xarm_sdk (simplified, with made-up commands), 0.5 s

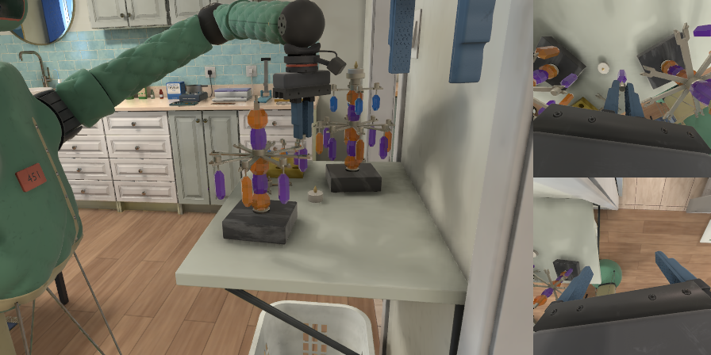R 731 -447 325, 0 0 -100, 0 -100 0, 110. L 695 -17 175, 0 0 -100, -90 -44 0, 12. Base. Camera 552 -799 345, 8 94 -32, 99 -9 -4
right.set_servo_cartesian([731.4, -447.4, 325.1, -179.9, 0.1, 0.1])
right.set_gripper_position(850)
left.set_servo_cartesian([694.8, -16.9, 174.9, -179.9, -0.2, -64.2])
left.set_gripper_position(91)
base.move(0.0, 0.0, 0.0)

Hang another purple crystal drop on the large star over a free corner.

right.set_servo_cartesian([731.0, -447.3, 325.4, -179.9, 0.1, 0.1])
left.set_servo_cartesian([696.0, -50.3, 177.3, -179.3, -0.5, -64.8])
left.set_gripper_position(70)
